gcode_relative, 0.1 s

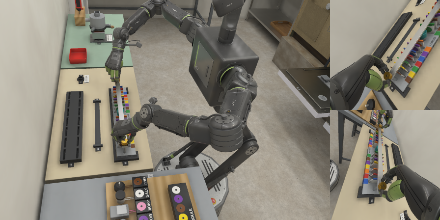R 439 -255 102, 1 0 -100, 49 87 1, 22, tips 14 28 124, 23 65 126, 6 66 125, -10 41 60, -22 40 55. L 475 173 102, 1 0 -100, -87 50 -1, 22, tips 15 -28 124, 24 -65 125, 7 -65 125, -10 -42 58, -22 -41 52. Base. Camera 594 897 947, -27 -69 -67, -96 28 9

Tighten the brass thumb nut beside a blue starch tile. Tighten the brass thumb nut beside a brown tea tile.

T1 G91 G1 X0.0 Y-0.3 Z0.5 A0.0 B0.0 C0.3 S24.6
T1 M100 (thumb) -0.5 -2.6 0.0
T1 M100 (index) 0.0 2.1 0.0
T1 M100 (middle) 0.0 2.8 -0.2
T1 M100 (ring) 0.1 1.2 -1.1
T2 G91 G1 X0.0 Y0.0 Z0.0 A0.0 B0.1 C0.2 S23.6
T2 M100 (thumb) 0.0 3.0 0.0
T2 M100 (index) -0.1 -1.7 0.1
T2 M100 (middle) 0.0 -2.2 0.0
T2 M100 (ring) 0.0 0.1 1.4
T2 M100 (little) -0.2 0.0 1.3
